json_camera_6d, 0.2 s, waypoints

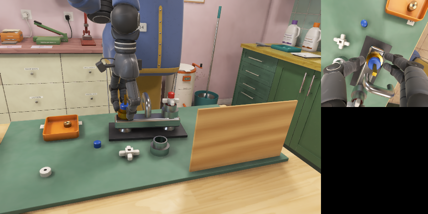R -110 6 730, -6 91 41, -49 -39 78, 51, tips 0 -38 176, 15 36 178, -15 36 178. Base. Camera 410, 6 -91 -41
{"arm": {"position": [-0.110, 0.006, 0.730], "rotation": [-0.867, 0.155, -0.474, -0.494, -0.386, 0.779], "gripper": 0.051, "thumb": [0.000, -0.038, 0.176], "index": [0.015, 0.036, 0.178], "middle": [-0.015, 0.036, 0.178]}, "base": [0.000, 0.000, 0.000]}

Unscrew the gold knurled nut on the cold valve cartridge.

{"arm": {"position": [-0.110, 0.005, 0.730], "rotation": [-0.994, -0.025, -0.111, -0.090, -0.420, 0.903], "gripper": 0.051, "thumb": [0.000, -0.037, 0.177], "index": [0.015, 0.036, 0.178], "middle": [-0.015, 0.035, 0.178]}, "base": [0.000, 0.000, 0.000]}
